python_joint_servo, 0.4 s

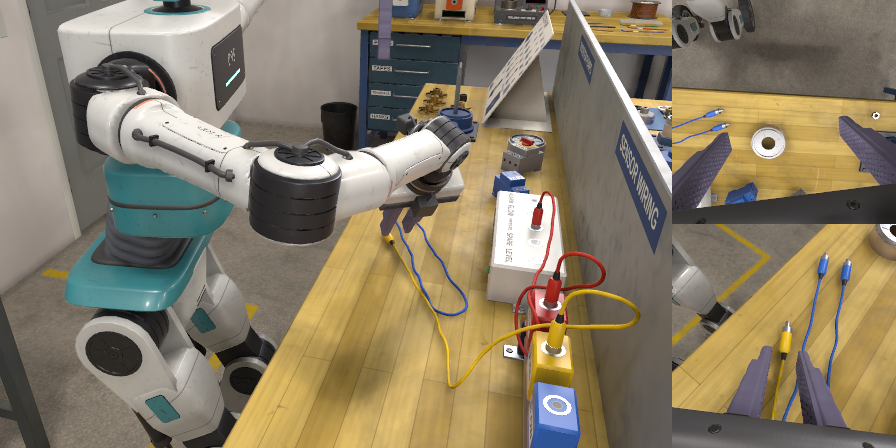R joints 85 38 -93 97 -65 62 -59, 427 -27 54, -19 56 -81, 95 32 0, 30. L joints 141 64 -114 98 -65 109 -146, 396 366 284, 0 0 -100, 0 100 0, 128. Torso joints 348. Base. Camera 382 -936 548, -6 88 -48, 100 7 0
right.servo_j([1.475, 0.664, -1.627, 1.687, -1.127, 1.087, -1.033])
right.gripper.move(0.030)
left.servo_j([2.460, 1.110, -1.988, 1.718, -1.136, 1.901, -2.540])
left.gripper.move(0.128)
torso.move(0.348)
base.move(0.000, 0.000, 0.000)

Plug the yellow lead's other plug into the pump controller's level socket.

right.servo_j([1.469, 0.661, -1.630, 1.686, -1.131, 1.079, -1.026])
right.gripper.move(0.027)
